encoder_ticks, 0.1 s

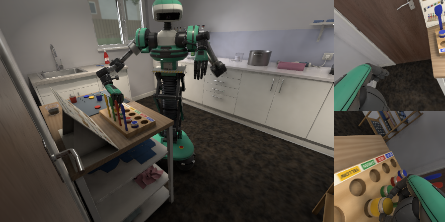R joints 36 41 -34 83 75 -65 -65, 545 -225 945, 23 -7 -97, 26 97 -1, 19, tips 16 23 124, 15 69 125, 7 45 63, -10 43 56, -22 42 51. L joints 19 40 0 132 39 -104 27, 420 267 1128, 0 0 -100, -100 0 0, 96, tips 15 12 123, 21 -106 124, 4 -106 125, -13 -107 122, -28 -104 102. Torso joints 376. Base. Camera 1315 304 1347, -86 -22 -46, -23 97 -3
2461,2518,1665,2987,2904,1306,1310,19,16,23,124,15,69,125,7,45,63,-10,43,56,-22,42,51,2264,2507,2052,3554,2496,863,2351,96,15,12,123,21,-106,124,4,-106,125,-13,-107,122,-28,-104,102,376,0,0,2048

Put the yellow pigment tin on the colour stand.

2457,2516,1669,2979,2913,1308,1300,4,17,43,119,18,48,119,7,44,63,-10,42,56,-22,42,51,2264,2507,2052,3554,2496,863,2351,96,15,12,123,21,-106,124,4,-106,125,-13,-107,122,-28,-104,102,376,0,0,2048
